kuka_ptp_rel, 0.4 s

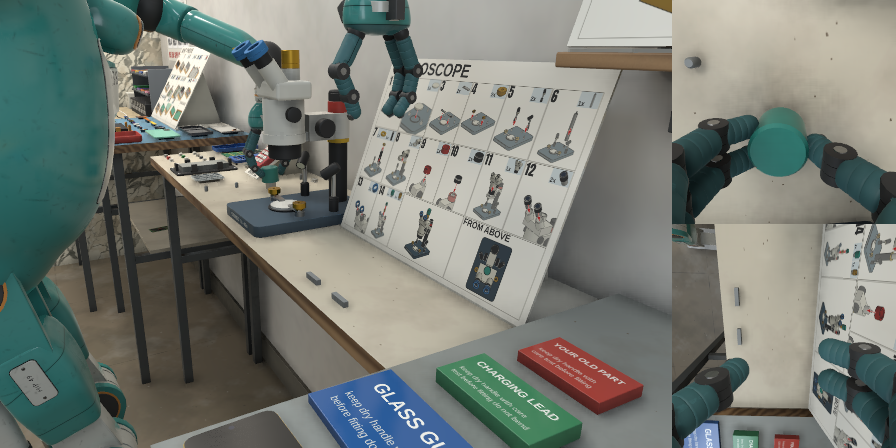R joints 83 81 -70 110 -82 86 -136, 423 -307 233, 0 0 -100, 100 6 0, 46, tips 0 -32 145, 12 31 146, -12 31 147. L joints 76 51 -83 88 -97 70 43, 484 200 47, 0 0 -100, 98 -17 0, 28, tips 0 21 144, 12 -24 146, -12 -24 146. Torso joints 486. Base. Camera 34 -898 305, 46 83 -31, 87 -49 0

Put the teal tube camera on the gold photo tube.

R: GRIP(46.4)
L: PTP_REL {A1 2.44, A2 2.08, A3 1.44, A4 2.33, A5 2.14, A6 2.92, A7 0.26}
L: GRIP(13.5)
